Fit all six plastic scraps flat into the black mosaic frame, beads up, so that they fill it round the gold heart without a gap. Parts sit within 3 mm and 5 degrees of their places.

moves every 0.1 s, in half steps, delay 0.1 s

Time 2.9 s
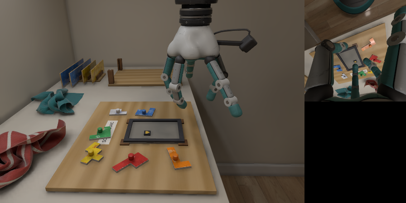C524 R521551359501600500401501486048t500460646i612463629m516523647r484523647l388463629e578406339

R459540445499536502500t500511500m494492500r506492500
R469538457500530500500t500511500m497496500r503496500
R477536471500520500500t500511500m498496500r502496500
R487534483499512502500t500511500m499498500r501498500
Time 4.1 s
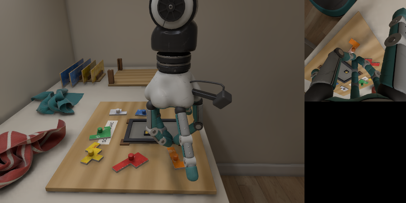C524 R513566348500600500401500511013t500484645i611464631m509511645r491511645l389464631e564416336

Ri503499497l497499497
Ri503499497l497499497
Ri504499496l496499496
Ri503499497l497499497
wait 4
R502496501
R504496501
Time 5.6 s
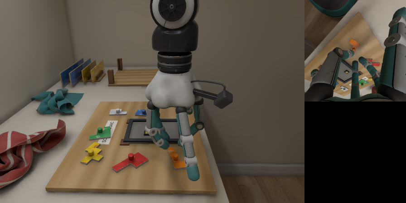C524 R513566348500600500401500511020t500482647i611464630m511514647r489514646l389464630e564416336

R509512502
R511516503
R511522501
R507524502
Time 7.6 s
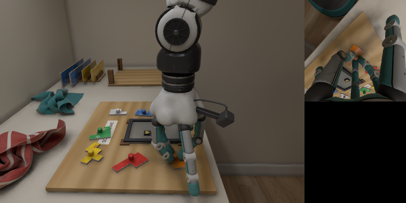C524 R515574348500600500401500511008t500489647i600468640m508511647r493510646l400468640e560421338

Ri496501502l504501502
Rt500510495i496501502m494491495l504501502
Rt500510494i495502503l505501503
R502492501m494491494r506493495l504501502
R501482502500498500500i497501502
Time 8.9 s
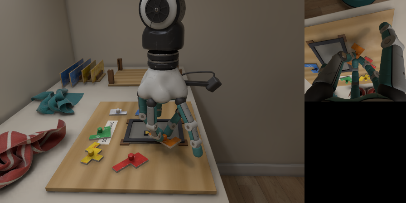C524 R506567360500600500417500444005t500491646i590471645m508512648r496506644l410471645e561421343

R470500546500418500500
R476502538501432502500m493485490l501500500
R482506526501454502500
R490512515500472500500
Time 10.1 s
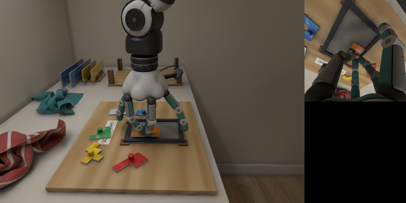C524 R499571370500600500468500405006t500490647i589471645m508511647r495507644l410471645e557428348

R502498499i503499499
hold
Rl499500499
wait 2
R502490499
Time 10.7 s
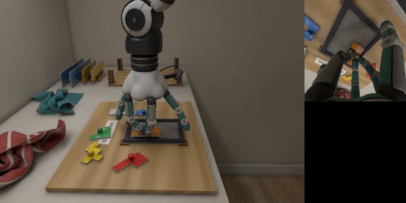C524 R499571370500600500468500405006t500490647i593470644m508511647r495507644l408470643e557428348

R502482501
R500470508t501505497i501500499l499500500
R499462517
R494468537
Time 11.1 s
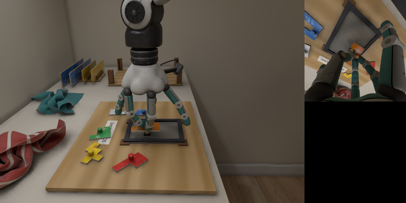C524 R498565372500600500468500405006t500489647i593470643m508511647r495507644l406470643e560424348

R489484557
R485494579
R482498597
R481498607t501505498m494492494
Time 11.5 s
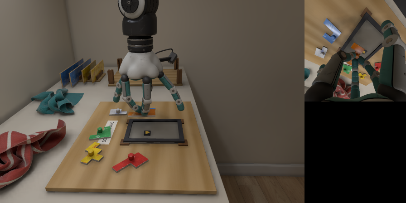C524 R495563388500600500468500405006t500489646i594470643m508511647r495507644l406470643e560429355

R480498610
R480498604
R483500594
R486504575
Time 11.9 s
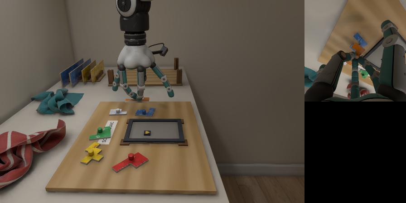C524 R491564410500600500468500405006t500489647i594470643m507511647r495507644l406470643e559439366

R491508555
R494516531
R498524515
R501526502
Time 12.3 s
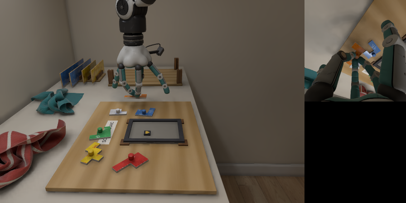C524 R489567418500600500468500405006t500489647i594470643m507511647r495507644l406470643e557446370

R502522499
R501512498
R501506498
hold
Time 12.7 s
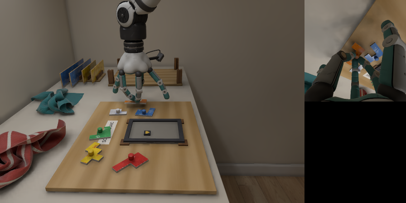C524 R489571418500600500468500405006t500489647i594470643m507511647r495507644l406470643e557449370

R502498499
hold
Rm496492495r501500500
hold
hold
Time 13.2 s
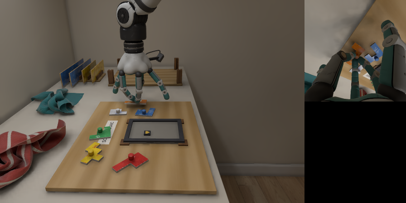C524 R489571418500600500468500405006t500489647i594470643m508511647r495507644l406470643e557449370

R501498498
hold
R501498498
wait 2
R502496499t500503498m498496498
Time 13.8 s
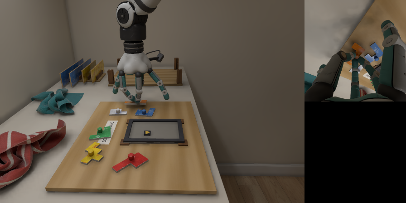C524 R489571418500600500468500405006t500489647i594470643m508511647r495507644l406470643e557449370

Rt500500501m500499500r500499500
R502496499t500499500m500501500r500501500
R502496499m500501500r499501500
Rt500499499m501501499r499502500
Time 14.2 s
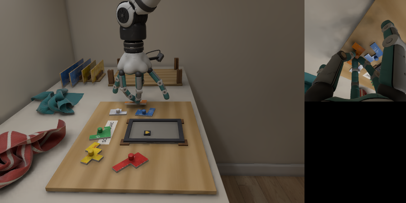C524 R489571418500600500468500405008t500488648i594470643m508513647r494507644l406470643e557448370

Rr499502500
Rt500495500i501500499m503503500r497504501l499500499
Rt500495500i510497494r497505502l490497494
Ri512496493m501502500l487496492
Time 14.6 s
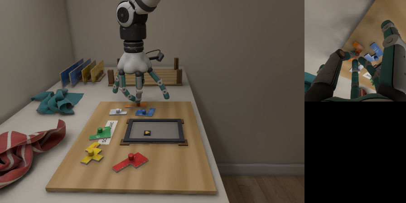C524 R489571418500600500468500405016t500484647i596469641m511515647r492511645l404469642e557448370

Ri511496493m500499500r498503502l488496491
Ri510497492m500499500r498502501l492497493
Ri507498494r499502501l494498494
Ri505498495l492497493
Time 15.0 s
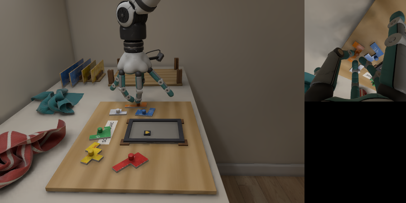C524 R489571418500600500468500405019t500482647i610465632m511515647r490514646l394466635e557448370

hold
hold
R501498498l497499497
R503500497l499500499
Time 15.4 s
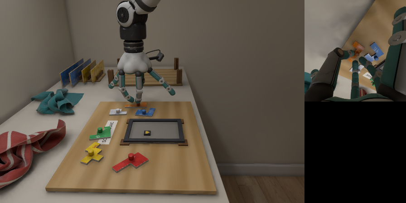C524 R489571418500600500468500405020t500482647i612463629m511515647r490514647l388464630e557448370

R507504496
R509506495
R507508496l498499498
R505508496
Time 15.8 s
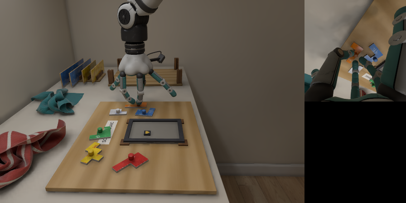C524 R490572417500600500468500405020t500482647i612463629m511515647r490514647l389464631e557448370

R503508497
R501506498
R502502499
hold
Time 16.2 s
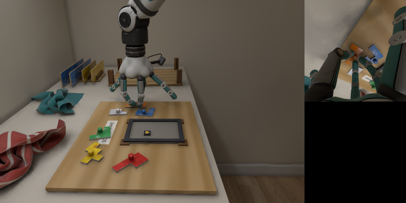C524 R490574417500600500468500405020t500482647i612463629m511515647r490514647l387463629e557449370

Rt500503500m499498500r501498500
Rt500506500m497496500r503496500
R502500499t500506500m496495500r503496500
Rt500506500m496495500r503495500
Rt500506499m496495499r503495499
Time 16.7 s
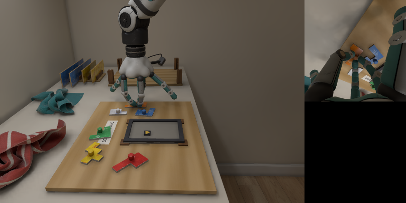C524 R490574417500600500468500405011t500487647i612463629m508511647r492511647l387463629e557449370

Rt500504498m498497498r502497498l501500501
Rt500508494i497501503m495494495r504494495l503501503
Rt500512492i495502504m493491493r507491493l506502505
Rt500513492i494502505m493491493l508503507
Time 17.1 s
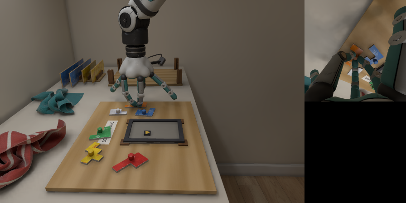C524 R490574417500600500468500405008t500489647i611464630m507510647r492510647l389464630e557449370

Rt500512493i494502505
Ri494502505l506502505
Ri494502504l506502505
Ri494502504l506502504
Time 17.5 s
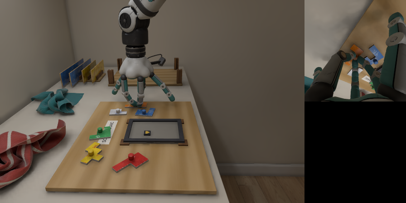C524 R490574417500600500468500405008t500489647i604466637m507510647r493510647l396466637e557449370

R501500498i494502504l503501502
Ri493502504
Ri493502504r507492494
Ri494502503
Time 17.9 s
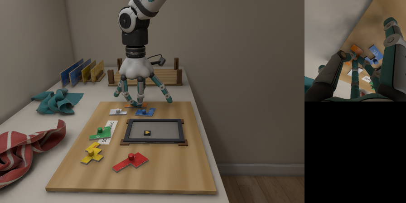C524 R490574417500600500468500405008t500489647i596469641m507510647r493510646l403469642e557449370

Ri495502503
hold
hold
R502492499
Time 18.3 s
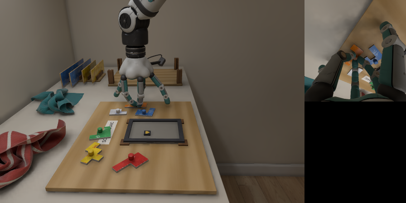C524 R490574417500600500468500405008t500489647i590471645m507510647r493510646l403469642e557449370

R503482497
R504466486
R506458471
R510466449500498500500
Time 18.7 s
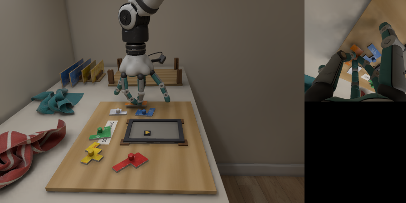C524 R491570415500600500468500405008t500489647i590471645m507510647r493510646l403469642e558443368

R514482427
R517494406
R521498392499498498500
R522498388
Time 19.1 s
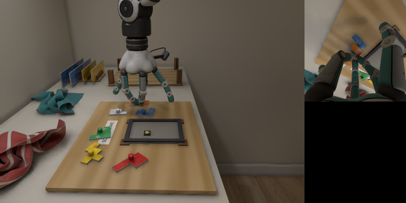C524 R494567398500600500468500405008t500489647i590471645m507510647r493510646l403469642e558433359

R520498390500498500500
R520498403498498501500
R518500420498498501500
R513506444
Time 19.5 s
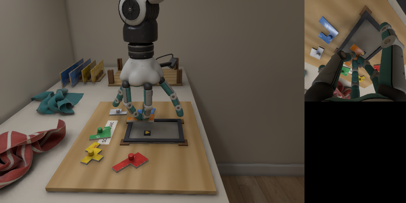C524 R498567376500600500470500405008t500489647i590471645m507510647r493510646l403469642e559426349

R507512467
R504516484
R503514495
R502510499500498500500
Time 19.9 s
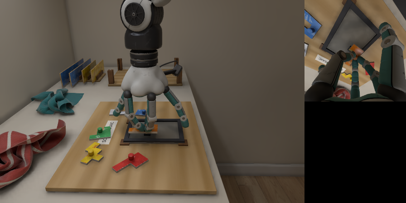C524 R499570369500600500470500405008t500489647i590471645m507510647r493510646l403469642e558427347

R502504501
hold
hold
hold
Ri499500500r508493494
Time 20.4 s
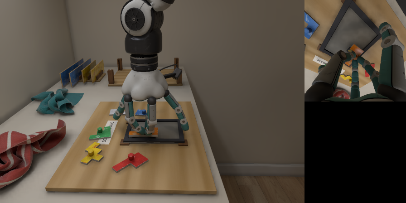C524 R499571370500600500471500404008t500489647i590471645m507510647r493510646l403469642e557427348

hold
hold
hold
R501500502500502500500
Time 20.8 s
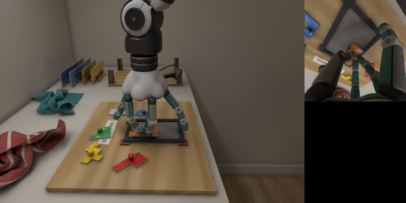C524 R499571370500600500471500404008t500489647i589471645m508510647r493510646l403469642e557427348

R501500504
R501504504
R502506501
R502508499
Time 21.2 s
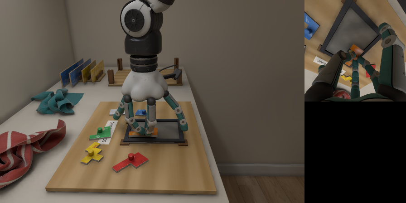C524 R499572370500600500470500405008t500489647i589471645m508510647r493510646l403469642e557428348

R502506499
R502506499
R502504499
hold
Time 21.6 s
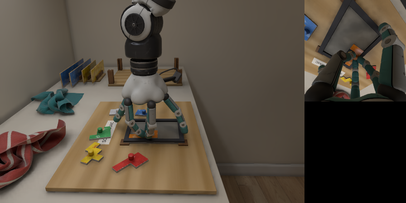C524 R499573370500600500470500405008t500489647i589471645m508510647r493510646l403468642e556429348

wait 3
R502500501
hold
hold
Rt500509495m495493496r505494496l498499499
R502498499500502500500t500503499m498498499r502498499l499500500
Rt500499500m500501500r500501500
Rl501500501
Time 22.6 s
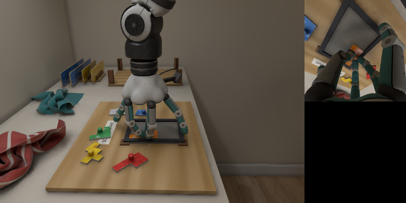C524 R499573370500600500469500405010t500488647i589471645m508511647r492511647l403469642e556429348

R502498501t500499499m500501499r500501499
Rm501501500r500501500
Rt500497500i502499499m502502500r498503500l498500499
Rt500495500i509497495m503504500r497504500l494498496
Ri513496493m502503500r497503500l492497494
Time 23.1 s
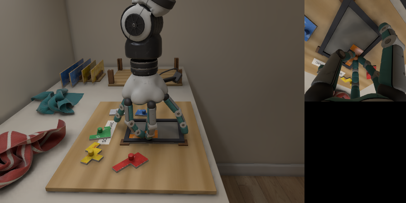C524 R499573370500600500469500405015t500485647i590471644m510513647r491513646l402468641e556429348

Ri517495489m501501500r499501500
Ri514496490l491497493
Ri510497492
Rl493498494
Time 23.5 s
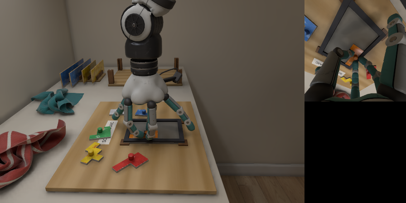C524 R499573370500600500469500405020t500482647i608465633m511515647r490515646l394465636e556429348

Ri504499497l494498494
Ri502499498l496499496
Rl496499496
R500496500
R500490500l496499496
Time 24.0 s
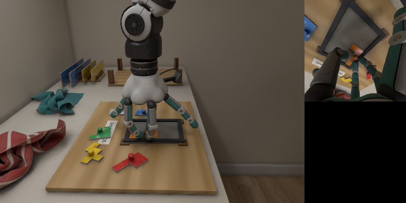C524 R499573370500600500469500405020t500482647i612464629m511514647r490515646l391464632e556429348

R500482500i501500500
R496474501500506500500
R485472504500514500500
R459480510500532500500
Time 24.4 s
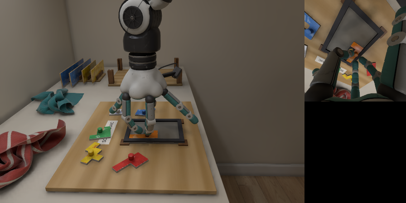C524 R497568370500600500465500406020t500482647i613463629m511514647r490515646l391465633e557427347

R434492515500552500500
R412500521500570500500
R403502524501580502500
R408504520501574502500
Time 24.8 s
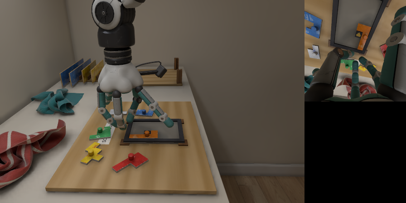C524 R479568374501600500425501433020t500482647i613464629m511514647r490515646l391465633e551438349

R425504515501560502500
R455502511499538502500
R479500506499520502500
hold
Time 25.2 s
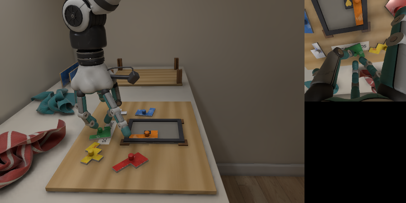C524 R468569377500600500408500460020t500482647i613464629m511514647r490515646l391465633e547447350

R500498500
hold
R500498500500500500500
hold
hold
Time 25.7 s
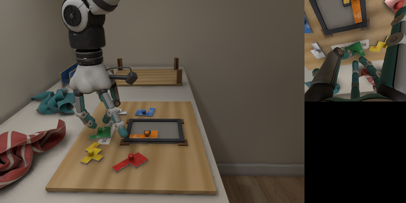C524 R467569377500600500408500461020t500482647i613464629m511514647r490515646l391465633e546448349

hold
hold
hold
R503498503
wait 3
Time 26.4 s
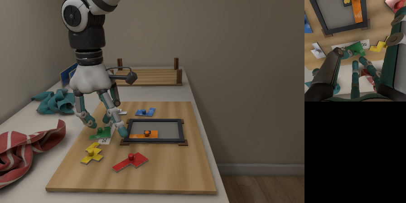C524 R467569377500600500408500461020t500482647i613464629m511514647r490515646l391465633e546448350

R502502499
R504506499
R504512499
R504516499
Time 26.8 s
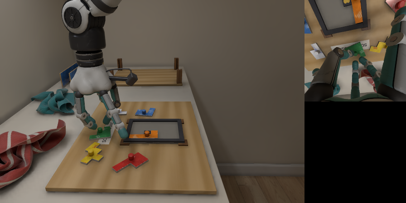C524 R468571377500600500408500461020t500482647i613464629m511514647r490515646l391465633e546448350

R502516499
R502514499t500502500m498499500r500499500
R502508499t500505500m497496500r502496500
R502504499t500505500m497496500
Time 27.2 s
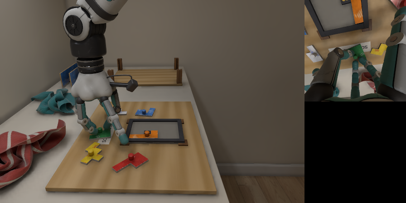C524 R468574377500600500408500461017t500484647i613464629m510513647r490514646l391465633e545451350

Rt500505500m497495500r503496500
Rt500505500m496495500r503496500
Rt500500499m499499500r503496500
Rt500504497m497497497r502498498l497499497
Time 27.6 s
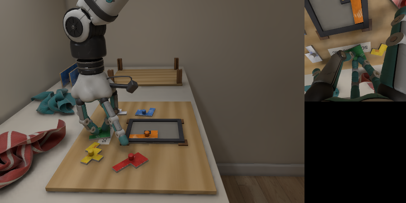C524 R467574377500600500408500461010t500487648i613464629m508510648r492510648l391465633e545451350

R502502501t500508495i497501503m495494495r504495496l499500499
Rt500512494i494502506m494492494r505494495l502501502
Rt500509495i493502506m495494496r504495496l505501504
Ri493502506m495493495l505501504
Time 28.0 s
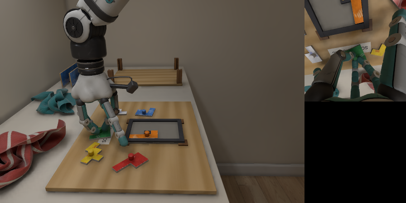C524 R468574377500600500408500461008t500489646i608465634m507510647r493510646l394466635e545451350

Ri494502505r504494496l505501504
Rt500509495i494502505
Rr505494496l503501502
hold
